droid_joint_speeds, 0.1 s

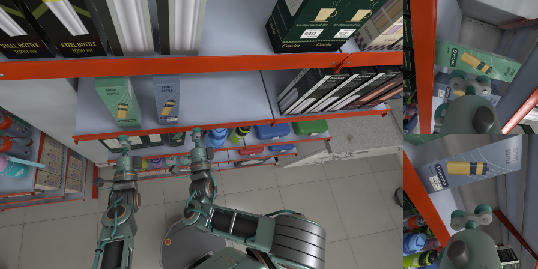R joints 163 -8 41 125 76 26 138, 552 -162 130, 94 -35 1, -1 0 100, 40. L joints 162 -4 19 116 -2 43 -93, 629 51 125, 94 -35 0, 1 1 100, 40. Torso joints 845. Camera 364 7 760, 25 -27 -93, -47 -87 13

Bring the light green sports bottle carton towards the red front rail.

done
